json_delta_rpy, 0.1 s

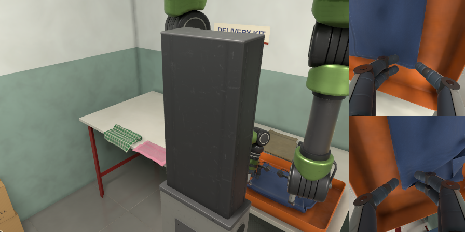R 381 -139 871, 28 0 -96, 96 0 28, 30, tips 0 -24 146, 12 23 146, -12 23 146. L 382 60 872, 28 0 -96, -96 0 -28, 30, tips 0 24 146, 12 -23 147, -12 -23 146. Base. Camera -625 -346 1704, 67 60 -43, 66 -75 -2

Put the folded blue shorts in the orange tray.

{"right": {"position": {"x": 0.6, "y": 0.3, "z": 2.3}, "rotation": {"roll": 0.3, "pitch": -0.8, "yaw": 0.0}, "grip": 0.23}, "left": {"position": {"x": 0.6, "y": -0.1, "z": 2.3}, "grip": 0.23}}
